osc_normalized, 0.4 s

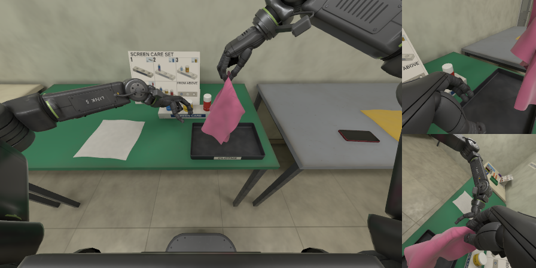R 502 -91 352, 0 1 -100, 1 100 1, 0, tips 13 49 101, 20 58 105, 6 58 104, -8 36 47, -18 35 43. L 542 60 176, -28 -51 -81, -88 48 0, 43, tips 12 -11 105, 20 -67 105, 6 -67 105, -8 -34 56, -18 -32 50. Base. Head 0 49. Camera 133 0 535, 66 0 -75, 0 -100 0

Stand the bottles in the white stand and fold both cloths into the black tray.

[0.000, 0.000, 0.000, 0.000, 0.000, 0.000, 1.00, 0.000, 0.000, 0.000, 0.000, 0.000, 0.000, 0.000, 0.000, 0.000, 0.000, 0.000, 0.000, 0.000, 0.000, 0.000, 0.000, 0.000, 0.000, 0.000, 0.000, 0.000, -0.08, 0.000, 0.000, 0.000, 0.000, 0.000, 0.000, 0.000, 0.000, 0.000, 0.000, 0.000, 0.000, 0.000, 0.000, 0.000, 0.000, 0.000, 0.000, 0.000, 0.000]
